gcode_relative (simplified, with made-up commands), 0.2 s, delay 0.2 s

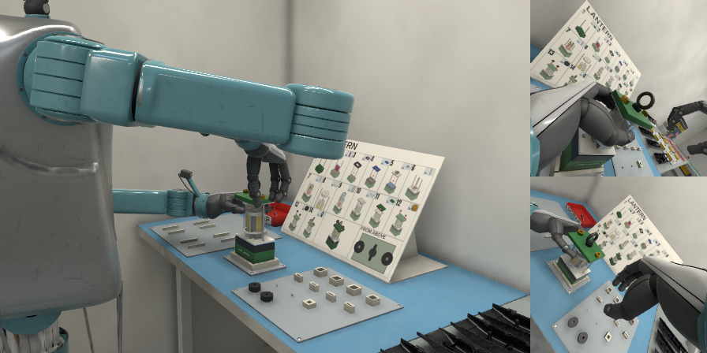R 453 -53 192, 0 0 -100, 96 28 0, 38, tips 15 20 124, 24 73 125, 6 73 125. L 503 84 130, -2 -100 2, -100 2 0, 47, tips 15 -15 124, 24 -78 125, 6 -78 125. Base. Camera -90 -911 455, 52 83 -21, 85 -53 1

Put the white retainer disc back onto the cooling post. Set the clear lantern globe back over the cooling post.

T1 G91 G1 X-5.4 Y-1.3 Z-25.3 A0.0 B0.0 C1.0 S31.4
T1 M100 (thumb) 0.5 -0.5 -0.4
T1 M100 (index) 0.5 -0.3 0.0
T1 M100 (middle) 1.0 -0.3 0.0
T2 G91 G1 X1.1 Y0.7 Z-0.8 A0.0 B0.0 C0.0 S32.3
